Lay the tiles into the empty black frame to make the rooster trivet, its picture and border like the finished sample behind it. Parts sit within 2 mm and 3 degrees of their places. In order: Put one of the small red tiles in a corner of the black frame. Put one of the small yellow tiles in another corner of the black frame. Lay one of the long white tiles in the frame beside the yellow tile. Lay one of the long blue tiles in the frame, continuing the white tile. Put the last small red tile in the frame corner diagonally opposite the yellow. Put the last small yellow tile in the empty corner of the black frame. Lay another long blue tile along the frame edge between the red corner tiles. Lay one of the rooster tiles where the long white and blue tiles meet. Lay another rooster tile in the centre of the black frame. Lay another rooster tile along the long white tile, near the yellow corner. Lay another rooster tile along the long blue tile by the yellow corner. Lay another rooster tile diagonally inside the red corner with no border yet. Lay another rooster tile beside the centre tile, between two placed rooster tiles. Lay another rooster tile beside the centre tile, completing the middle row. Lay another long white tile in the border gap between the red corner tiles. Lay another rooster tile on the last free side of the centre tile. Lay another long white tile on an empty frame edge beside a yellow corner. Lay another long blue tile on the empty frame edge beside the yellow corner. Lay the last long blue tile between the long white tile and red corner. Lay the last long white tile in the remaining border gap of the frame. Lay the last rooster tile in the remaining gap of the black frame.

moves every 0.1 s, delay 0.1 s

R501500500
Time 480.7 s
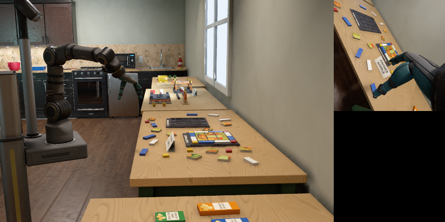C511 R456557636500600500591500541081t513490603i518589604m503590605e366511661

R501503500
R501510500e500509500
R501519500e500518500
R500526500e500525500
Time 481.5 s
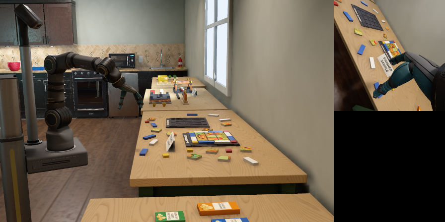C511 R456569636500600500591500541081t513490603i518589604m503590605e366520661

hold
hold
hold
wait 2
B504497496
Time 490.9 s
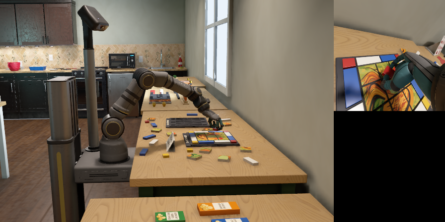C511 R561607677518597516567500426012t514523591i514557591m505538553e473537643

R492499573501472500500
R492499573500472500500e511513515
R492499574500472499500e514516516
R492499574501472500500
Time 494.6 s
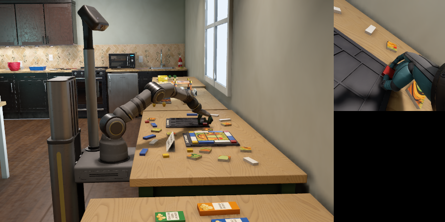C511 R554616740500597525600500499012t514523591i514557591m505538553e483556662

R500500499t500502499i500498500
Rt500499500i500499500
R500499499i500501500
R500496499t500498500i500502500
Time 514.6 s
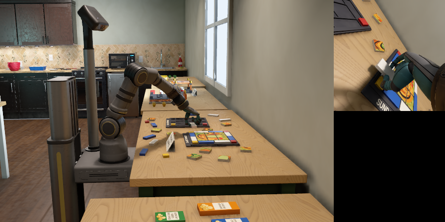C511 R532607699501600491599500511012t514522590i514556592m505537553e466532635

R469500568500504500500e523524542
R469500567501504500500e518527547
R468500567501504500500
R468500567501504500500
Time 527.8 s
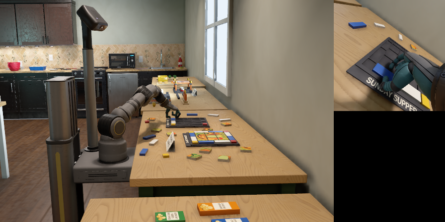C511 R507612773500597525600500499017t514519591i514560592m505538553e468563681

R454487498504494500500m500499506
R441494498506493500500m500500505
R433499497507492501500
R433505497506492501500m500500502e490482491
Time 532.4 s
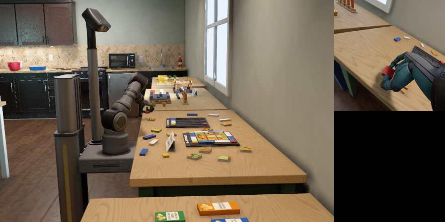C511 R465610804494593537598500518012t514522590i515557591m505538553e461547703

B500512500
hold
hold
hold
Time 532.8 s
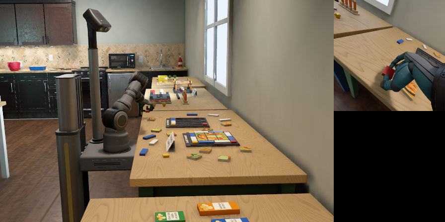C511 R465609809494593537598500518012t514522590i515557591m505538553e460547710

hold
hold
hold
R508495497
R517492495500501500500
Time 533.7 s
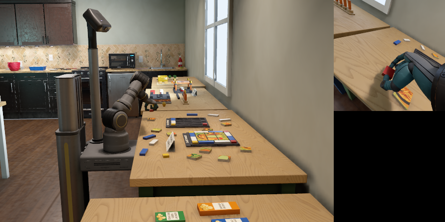C511 R474607807494593537599500516012t514522590i515557591m505538553e463546707

R571499482500504500500e522504484
R571499481500504500500e523507485
R571499481500504500500
R571499481501505500500
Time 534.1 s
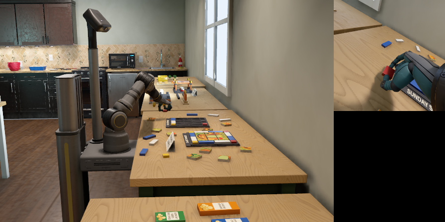C511 R498607801496593537599500511012t514522590i515557591m505538553e470547701

R571500481501505500500
R572499481500504500500
R572499481500504500500
R570499482500504499500
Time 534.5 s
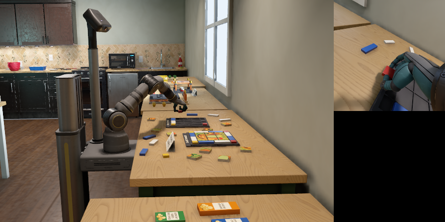C511 R523607794498593537600500506012t514522590i515557591m505538553e477551698

R565502483500504499500e519528503
R557505485500504499500
R544509488
R531511491
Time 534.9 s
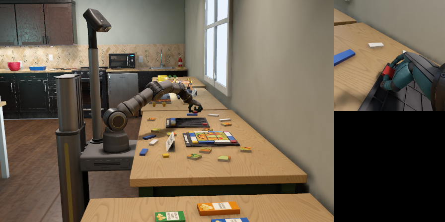C511 R546608789499593537600500501012t514522590i515557591m505538553e483560699

R517510495501501500500
R507508497
R502505499
R500503499
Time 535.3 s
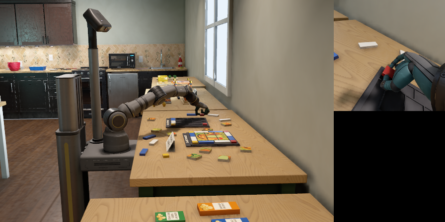C511 R554612786500593538600500500012t514522590i515557591m505538553e485566700

hold
hold
hold
hold
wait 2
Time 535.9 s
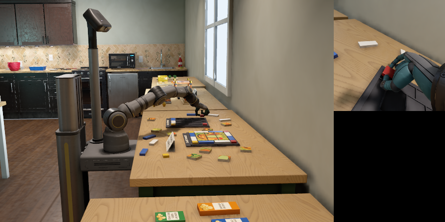C511 R554613786500593538600500499012t514522590i515557591m505538553e485566700

R500501499
R499504499500501500500t501505498i500496499
R499506499
R500506499
R500505499
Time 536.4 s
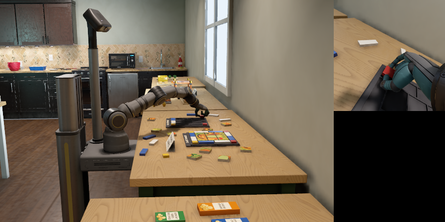C511 R554614786500593538600500499012t515523590i514557592m505538553e485566700

R500504499
hold
hold
hold
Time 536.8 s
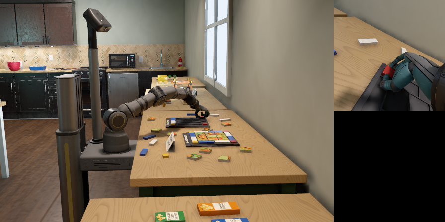C511 R554616786500593538600500499012t515523590i514557592m505538553e486566700

R500500499t500503499i500497499
Rt500501500i500499500
R500499499t500499500i500501500
R500496499t500498500i500501500
R500491499t500498500i500502500
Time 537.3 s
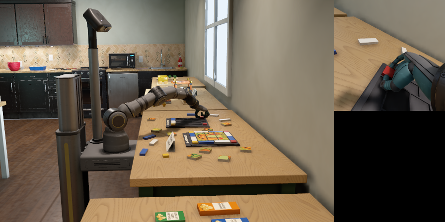C511 R554616786500593538600500499013t515522590i514558592m505538553e486566700

R500485499t500497500i500502500
R500480494i500502500
R499478487500499500500m500499504
R499482475499499500500m500500505
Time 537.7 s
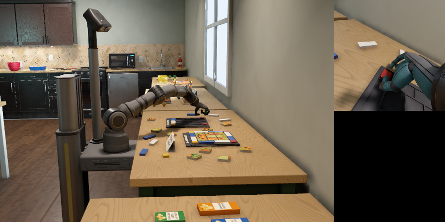C511 R554611786500593538600500499017t515519590i514560592m505538553e485565700

R499488465499498500500t499499500m500500505
R499494454498498500500m500500505e501472457
R498498446498497500500m500500504e498472452
R498499441m500500504e494473451
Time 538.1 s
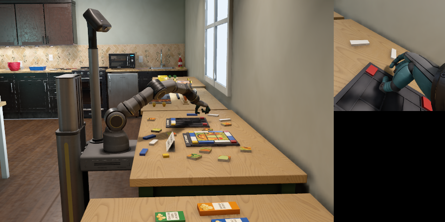C511 R554607773500593536600500501018t514518590i514561592m505537559e485556689

R498499438498497500500m500500502
R498499434
R498500431498497501500
R497500427498497501500e479480452
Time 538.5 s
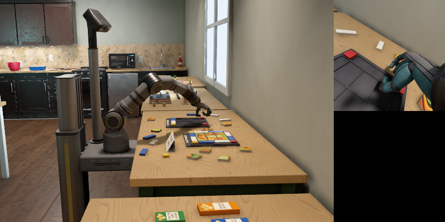C511 R553607751500594535600499504018t514518590i514561592m505537562e482546672

R497500424498497501500e476484451
R495499420498497500500e472487450
R493499416e468491448
R489499412498498500500e465497445
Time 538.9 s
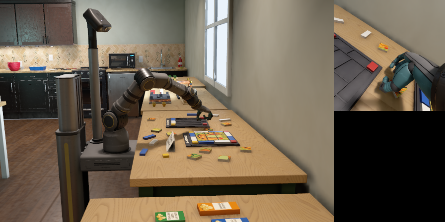C511 R551607724498595532600499508018t514518590i514561592m505537562e473540656

R486500408498497501500
R482500405498497501500
R478499403499497501500
R472496403499497500500e444531438
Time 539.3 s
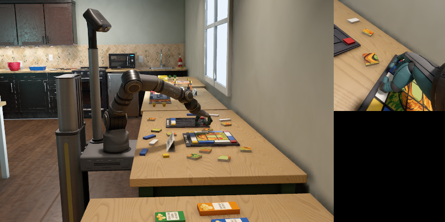C511 R546607692497595530599500511018t514518590i514561592m505537562e460540636

R467492404499497500500e439538444
R463481406498497500500e435539455
R459471409498497500500e436537469
R456475414498497500500e439536479
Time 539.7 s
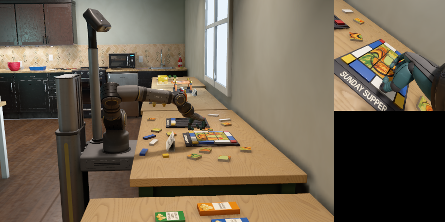C511 R534603659497596528599499514018t514518590i514561592m505537562e439551616

R453486419498497501500e445535487
R453495425498497501500e451532494
R454499430e458530498
R455500437499497501500
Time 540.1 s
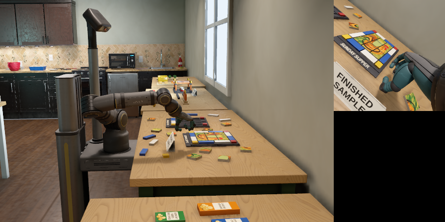C511 R517598631496597526599499517018t514518590i514561592m505537562e418563611

R457500441499497501500
R462500448499497501500
R469504456499498501500
R477527467499498501500
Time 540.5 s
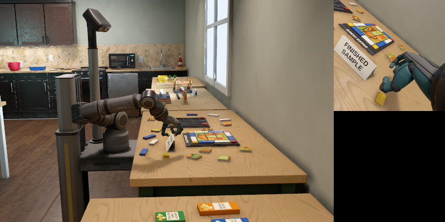C511 R502598611496597525598499520018t514518590i514561592m505537562e407571612

R485549477e489526499
R492548488
R497530495
R500513499499500500500
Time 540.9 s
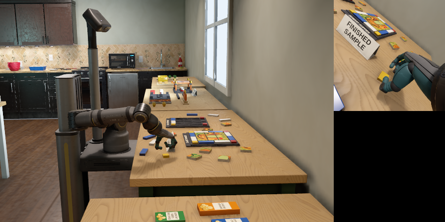C511 R497612604495597524598500522018t514518590i514561592m505537562e403579612

hold
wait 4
R501500501
R502501501
hold
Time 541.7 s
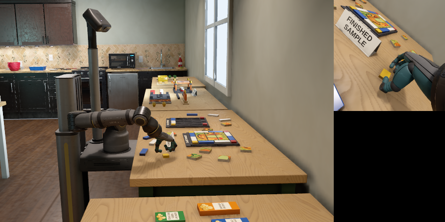C511 R497614604495597523598500522018t514518590i514561592m505537562e402580612

hold
hold
R501505501
R500510501
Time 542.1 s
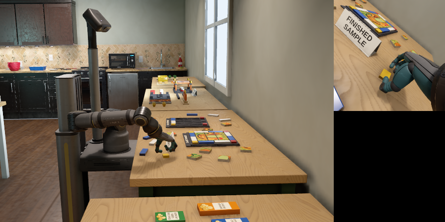C511 R497614604495597523598500522018t514518590i514561592m505537562e402580612

R500512501
R500511500
R501507500
hold
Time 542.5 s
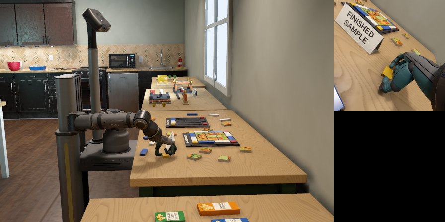C511 R497618604495597523598500521018t514518590i514561592m505537562e402581612

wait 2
Rt501505501i501494500
Rt501511501i501489500
Rt500502500i500498499
Rt500502499i500498498m500500498
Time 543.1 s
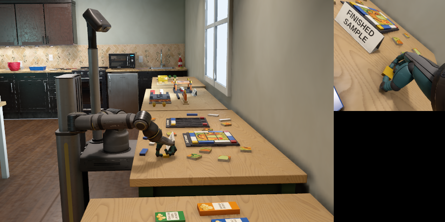C511 R497619604495597523598500522013t514521591i515556592m505537562e402581612

R501499500t500503498i501497497m500500497
R501496500i501496498
R502490502500501500500t501505498i501496499m500500497
R504483505i500495499
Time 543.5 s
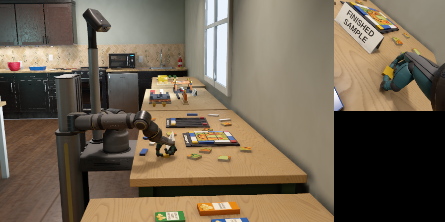C511 R497618604495597523598500522012t514522591i515557591m505537560e402581612

R509468509m500500497
R515448515500501500500t500504499e514478498
R521445522500502500500
R527463529m500500498
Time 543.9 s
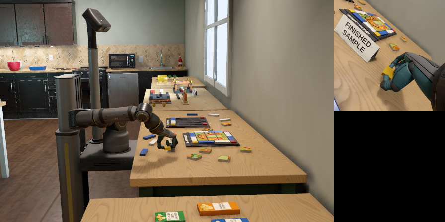C511 R500608606495597523598500520012t514522590i514556592m505537556e404576612

R532485536501502500500
R537497541501502500500
R540500547501503500500m500500498
R543500554500503500500
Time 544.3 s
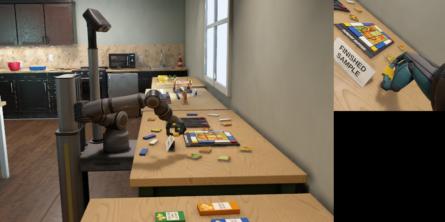C511 R510599618496597524598500518012t514522590i514556592m505537555e411568611

R545500564e540474502
R546500575500502499500e547470507
R545508587500502499500e553465515
R543522600500503499500e561458527
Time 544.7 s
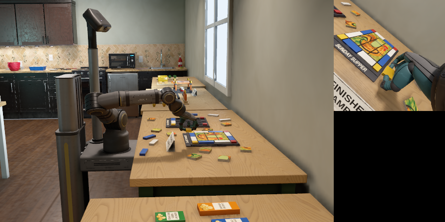C511 R526599639496597524599501515012t514522591i514556592m506537553e425559611

R536528611e565453544
R527522621501503499500e564450563
R515512625e555453579
R504504625501502499500e543461586
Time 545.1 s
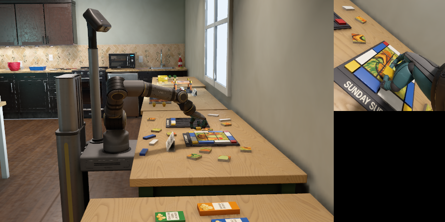C511 R539606676496597524599501512012t514522591i514556592m506537553e447543625

R494500620500502499500e533474582
R484497615500503499500e526486573
R477497607e523496563
R472498597501503499500e521503554
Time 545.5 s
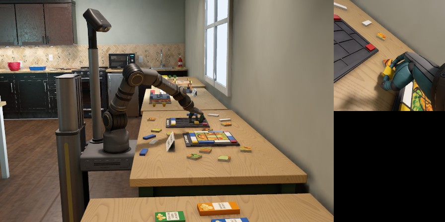C511 R538608719497597524600501510012t514522591i514556592m506537553e461533653

R469499586e520508547
R468499577501503499500e518511543
R468499568e515512540
R469499559500502499500e512513538
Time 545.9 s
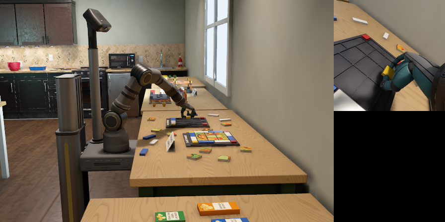C511 R529607751498597524600501506012t514522591i514556592m506537553e469535670

R470499551500502500500
R472499545500502500500
R475500540501502500500
R477500536501502500500
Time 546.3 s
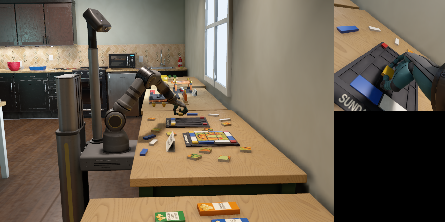C511 R518607770499597524600500503012t514522591i514556592m506537553e472540683

R480501531501502500500
R482502526500502500500
R486506520
R490510514500501500500
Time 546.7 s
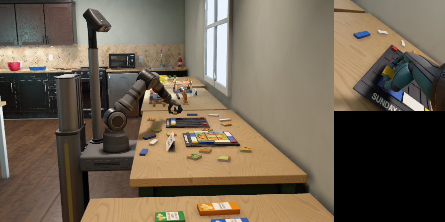C511 R511608782500597524600500501012t514522591i514556592m506537553e473544693

R495512508
R498510504
R499507501
hold
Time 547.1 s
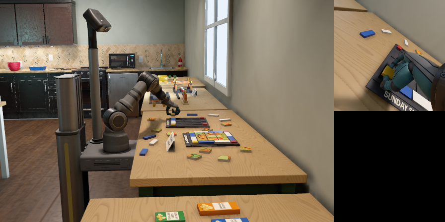C511 R508611787500597524600500500012t514522591i514556592m506537553e473546697

R501502499
R501500499
hold
hold
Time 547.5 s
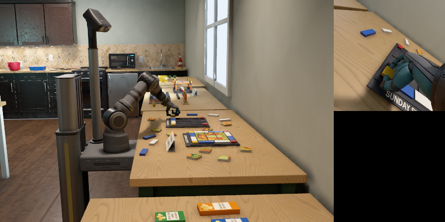C511 R508613787500597524600500500012t514522591i514556592m506537553e473547697

hold
hold
R500499498
hold
R500499498
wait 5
R501502499
R501505499500501500500e504504501
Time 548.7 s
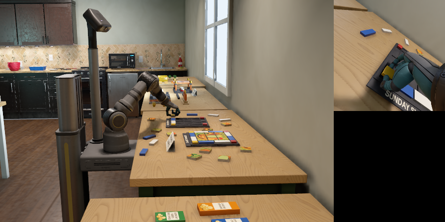C511 R508613786500597524600500500012t514522591i514556592m506537553e473546697

R501507499
R500507499
R500506499
R500504499
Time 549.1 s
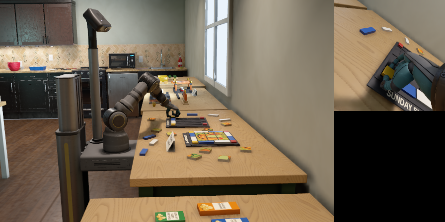C511 R508615786500597524600500499012t514522591i514556592m506537553e474548698

R500502499
hold
hold
hold
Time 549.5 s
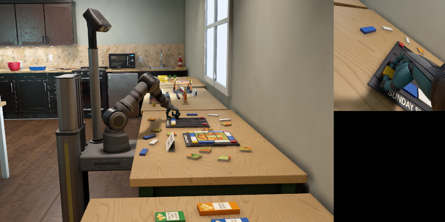C511 R508616786500597524600500499012t514522590i514556592m506537553e474548698

R500500499e490494503
Re481488507
Re474485509
Re472486510
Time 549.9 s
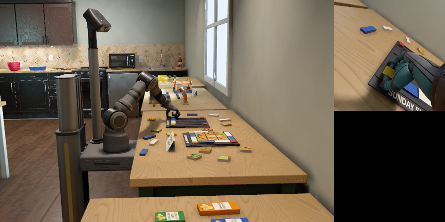C511 R508616787500597524600500499012t514522590i514556592m506537553e471546699

Re473489510
R501499499e474491510
Re475493510
Re475495510
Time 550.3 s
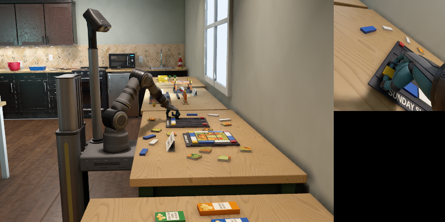C511 R508616787500597524600500499012t514522590i514556592m506537553e462542702

Re476497510
Re477498510
Rt499502499i500498499e481499508
Rt501500500i500499500
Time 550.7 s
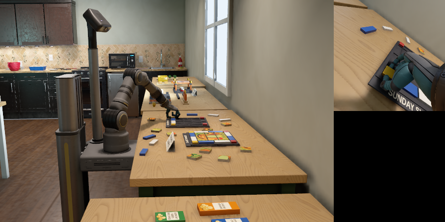C511 R508616787500597524600500499012t514522590i514556592m506537553e453540706

Rt500499500i500501500
R501498499t500498500i500502500
R501494499t500497500i500502500
R501488499t499497500i499503500
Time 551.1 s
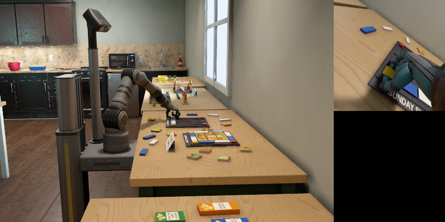C511 R508616787500597524600500499015t514520591i514558592m506537553e451540707

R501482499m500500501
R503478500501500500500i500502500m500499505
R506480501m500500505
R510486503502500500500m500500505
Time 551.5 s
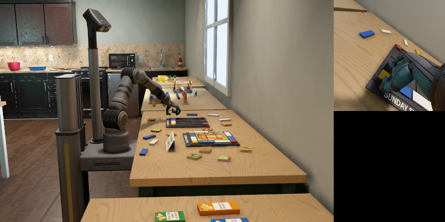C511 R508610787500597524600500499018t514518591i514561592m506536556e451539706

R514492504502501500500m500500505
R517496504502501500500
R520498502502501500500
R521499500503501500500
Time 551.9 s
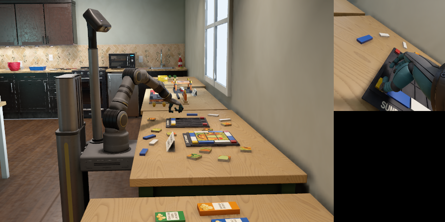C511 R513607788500597526600500498018t514518591i514561592m506536561e452540706

R523500496503501500500
R524500493503501500500m500500501
R525499488503502500500
R525499483
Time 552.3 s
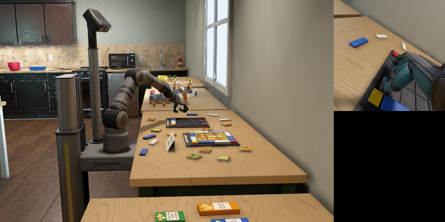C511 R521607787501596529600500497018t514518591i514561592m506536562e456542706

R527500477503501499500
R528500471503501499500
R530499464503501500500
R531499456502501500500
